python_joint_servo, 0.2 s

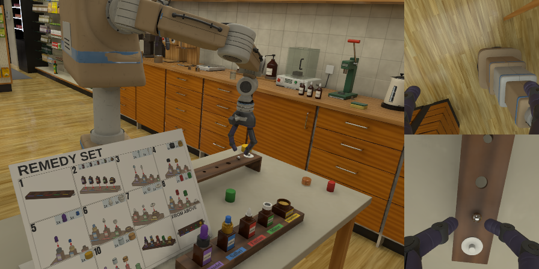R joints 77 36 -102 79 -69 -7 24, 412 -309 110, 0 0 -100, -34 94 0, 32, tips 0 -25 146, 0 24 146. L joints -26 146 34 115 -59 40 -113, 345 324 417, 0 0 -100, 0 -100 0, 126, tips 0 75 146, 0 -74 147. Torso joints 688. Base. Camera -261 -1216 547, 46 82 -33, 88 -47 6
right.servo_j([1.350, 0.621, -1.777, 1.385, -1.210, -0.120, 0.417])
right.gripper.move(0.032)
right.move_thumb(0.000, -0.025, 0.146)
right.move_index(0.000, 0.024, 0.146)
left.servo_j([-0.450, 2.556, 0.597, 2.012, -1.030, 0.698, -1.972])
left.gripper.move(0.126)
left.move_thumb(0.000, 0.075, 0.146)
left.move_index(0.000, -0.074, 0.147)
torso.move(0.688)
base.move(0.000, 0.000, 0.000)

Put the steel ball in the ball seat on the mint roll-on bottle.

right.servo_j([1.324, 0.581, -1.782, 1.339, -1.183, -0.127, 0.402])
right.gripper.move(0.033)
right.move_index(0.000, 0.024, 0.147)
left.servo_j([-0.449, 2.556, 0.597, 2.012, -1.030, 0.699, -1.972])
